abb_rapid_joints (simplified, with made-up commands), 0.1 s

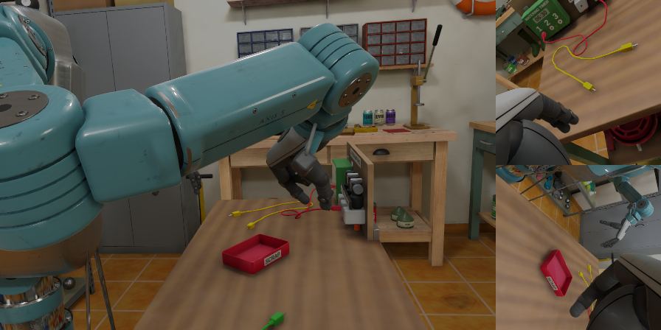R joints 32 67 -14 101 112 -80 -106, 461 -335 208, 48 20 -85, -38 92 0, 12, tips 15 28 125, 15 66 126, 6 44 74. L joints -9 36 2 144 24 -89 28, 341 284 87, -11 0 -99, -99 0 11, 96, tips 15 12 123, 21 -106 124, 4 -106 125. Torso joints 275. Base. Camera 217 -826 371, 29 94 -20, 95 -30 -6
T_ROB_R: MoveAbsJ [32.2,67.0,-14.5,100.7,112.0,-80.0,-105.8], v10, fine, tool0;
T_ROB_R: g_MoveTo 12.2;
T_ROB_R: Set_thumb [15.5,27.6,124.6];
T_ROB_R: Set_index [15.1,66.0,125.6];
T_ROB_R: Set_middle [6.1,43.7,74.4];
T_ROB_L: MoveAbsJ [-9.3,36.0,1.5,143.8,24.0,-89.2,27.6], v10, fine, tool0;
T_ROB_L: g_MoveTo 96.0;
T_ROB_L: Set_thumb [15.1,12.0,123.1];
T_ROB_L: Set_index [21.2,-105.7,124.2];
T_ROB_L: Set_middle [4.1,-106.2,125.3];
Set_torso [274.6];
Set_base [0.0,0.0,0.0];

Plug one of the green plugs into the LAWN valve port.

T_ROB_R: MoveAbsJ [26.6,65.4,-13.1,92.2,113.9,-83.7,-124.3], v400, fine, tool0;
T_ROB_R: g_MoveTo 12.7;
T_ROB_R: Set_index [14.8,66.0,125.5];
T_ROB_R: Set_middle [6.0,43.8,74.5];
T_ROB_L: MoveAbsJ [-9.3,36.0,1.4,143.8,23.9,-89.3,27.6], v10, fine, tool0;
Set_base [0.1,0.2,0.0];
